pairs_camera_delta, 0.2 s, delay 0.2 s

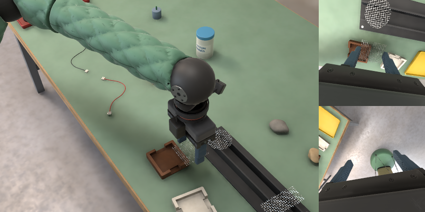R -24 291 509, 5 67 74, -11 74 -66, 110. L 70 93 933, 4 67 74, 52 62 -59, 59. Camera 829, -5 -67 -74

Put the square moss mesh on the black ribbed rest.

R: position x=+0 y=+0 z=+0 rotation rx=+0.1 ry=+0.1 rz=+0.0 | L: position x=+88 y=+16 z=-18 rotation rx=+0.0 ry=-1.0 rz=-1.6 grip=-5
